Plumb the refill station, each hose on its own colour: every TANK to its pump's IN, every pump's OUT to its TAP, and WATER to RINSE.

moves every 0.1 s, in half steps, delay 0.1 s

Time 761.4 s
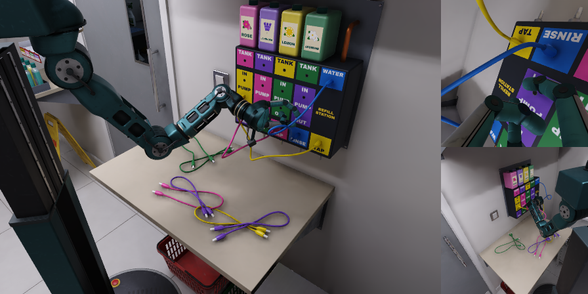C535 R555628461598520500504484599035t500530606i521512652m479512652e445641454

hold
hold
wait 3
R493488492
R485472483502500500500
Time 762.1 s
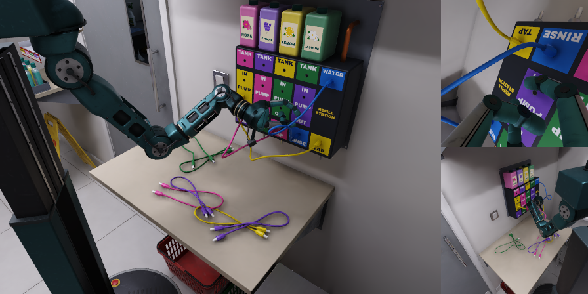C535 R555627461598521500504484599036t500530606i521512652m478513652e445641454

R467446475504502499500
R444428474507502497500
R415432494520502492500
R393456521535502487500
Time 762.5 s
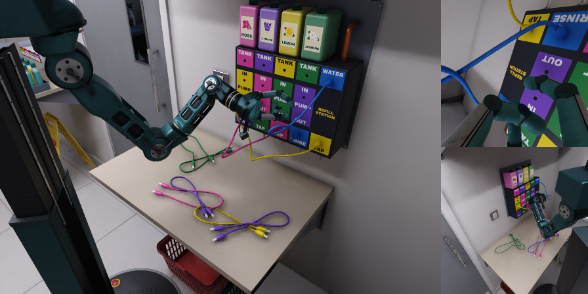C535 R544615457598518500504477597036t500530606i521512652m478513652e443643453

R383492543550504484500
R381524553559508484500
R385548551564512487500
R391562544568516490500
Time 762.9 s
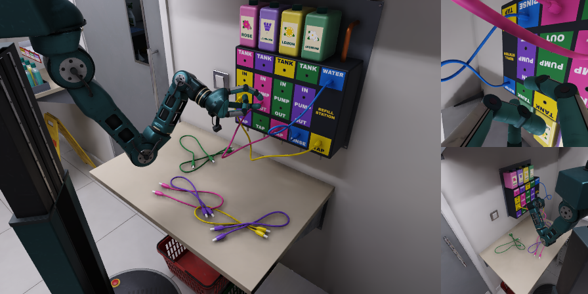C535 R520617466600508500504442581036t500530606i521512652m478513652e427650453

R402574541567520492500
R416582540562522495500
R433594545557526500500
R450604555552528507500
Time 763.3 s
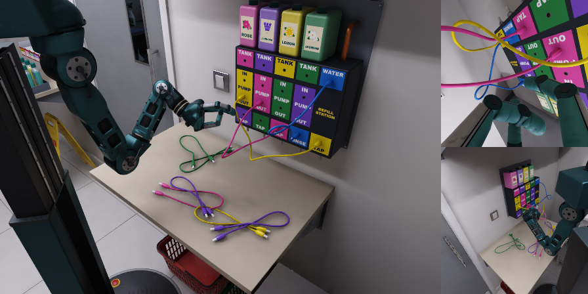C535 R502633474599506487511412547036t500530606i521512652m478513652e414653448

R462610564547528512500
R469612569544530513500
R473612570541534517500
R475612570539536520500
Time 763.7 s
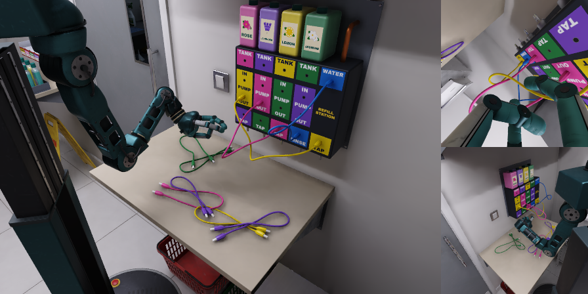C535 R495656487593521470526404514036t500529606i521512652m478513652e415652454

R473608570540542525500
R470602573543548529500
R470592575544552532500
R472580576546552534500
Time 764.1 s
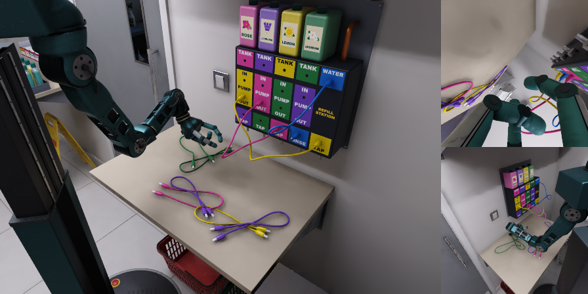C535 R488678502574548452541412476036t500530606i521512652m478513652e422646469

R478570575544554536500
R483562572542552535500
R489552561536546532500
R494544548530536525500
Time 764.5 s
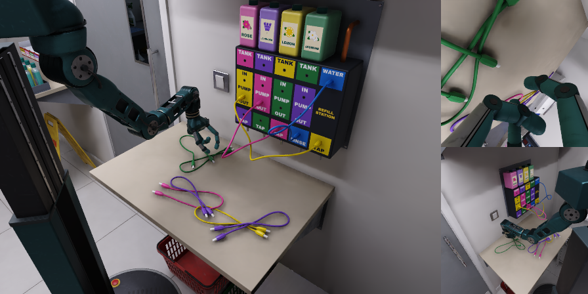C535 R483692516540575448543434439036t500529606i521512652m478513652e432636480

R499530533521526517500
R500518518512516511500
R500506508507506506500
hold
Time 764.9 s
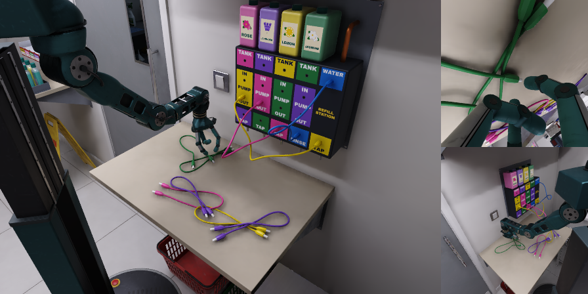C535 R482697521526583451540444427036t500530606i521512652m478513652e437632483

hold
hold
R510508480498502498500
R520514463495504497500
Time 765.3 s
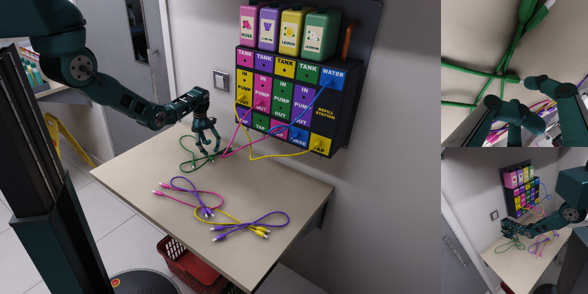C535 R482697521526583452540445427036t500529606i521512652m478513652e437632483

R523518458495504497500
R520516463495504497500
R514516472
R510516482496502499500
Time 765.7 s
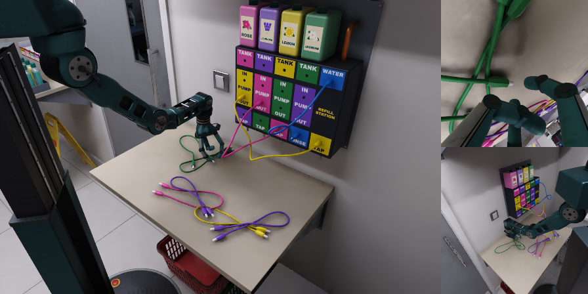C535 R487701513527581448536441428036t500530606i521512652m478513652e438634479

R504516491
R502514498
R500514502
R500512502
